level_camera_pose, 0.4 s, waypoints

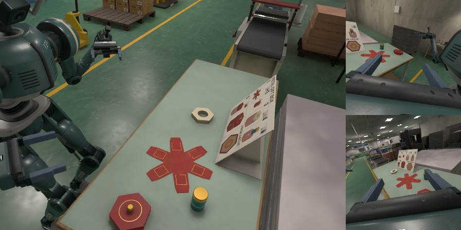R -258 462 391, 85 7 52, 53 1 -85, 110. L -266 502 996, 26 7 -96, -97 0 -26, 110. Base. Camera 771, 5 63 77, 100 -8 0
R435616348585507552553501415110 L434626499526507404403500474110 B500500500

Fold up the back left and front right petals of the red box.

R436615348 L434626499526507404403499474110 B516529480
